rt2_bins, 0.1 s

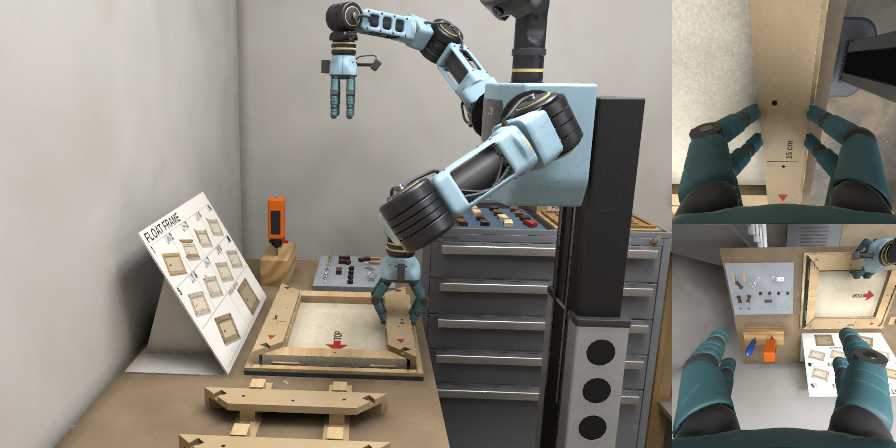R 431 -244 433, 0 0 -100, 0 100 0, 112, tips 19 -66 131, 19 66 131, -19 66 131, -19 -66 131. L 296 47 23, 1 0 -100, -100 0 -1, 43, tips 18 29 130, 19 -30 131, -19 -30 131, -19 29 131. Base. Camera 365 1299 503, 5 -97 -22, -100 -5 1

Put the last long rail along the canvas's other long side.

0 128 128 128 128 128 128 0 128 128 128 128 128 128 128 128 128 128 128 128 127 128 127 128 128 128 191 128 135 132 127 118 137 127 118 137 128 138 136 128 128 128
